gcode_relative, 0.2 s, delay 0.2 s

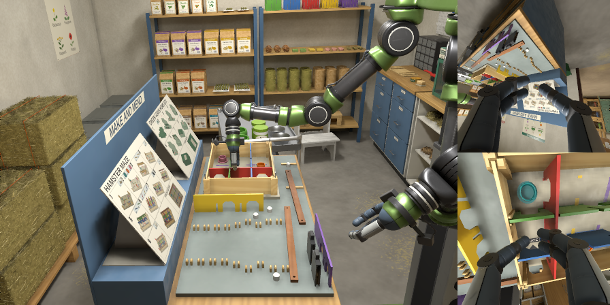R 667 -304 1011, -3 -14 -99, -4 -99 14, 12, tips 0 -15 145, 12 14 146, -12 14 146. L 407 465 1215, 47 -50 -73, 68 73 -7, 15, tips 0 17 145, 12 -15 146, -12 -15 146. Base. Camera 672 1141 1710, 1 -91 -40, -100 0 -4

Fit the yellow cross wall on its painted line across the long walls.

T1 G91 G1 X3.7 Y46.6 Z-4.6 A0.6 B-0.2 C0.0 S12.0
T2 G91 G1 X-0.1 Y0.5 Z-0.2 A0.0 B0.0 C0.0 S15.3
